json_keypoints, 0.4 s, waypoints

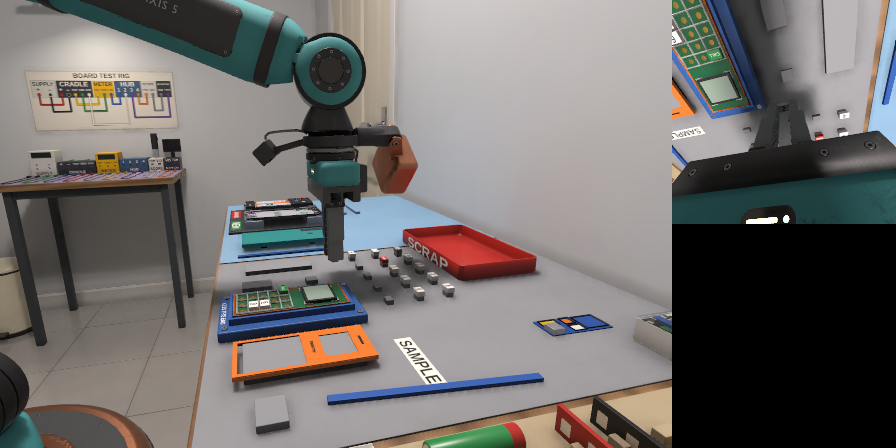R 605 -28 51, 0 0 -100, -11 99 0, 14. Camera 547 -539 211, 12 96 -24, 99 -13 -2
{"arm": {"points": [604.8, -28.3, 170.6, 607.0, -45.6, 50.7, 603.3, -11.3, 50.6]}}

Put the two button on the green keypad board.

{"arm": {"points": [538.7, -101.5, 172.3, 540.6, -118.2, 52.4, 537.0, -85.6, 52.3]}}
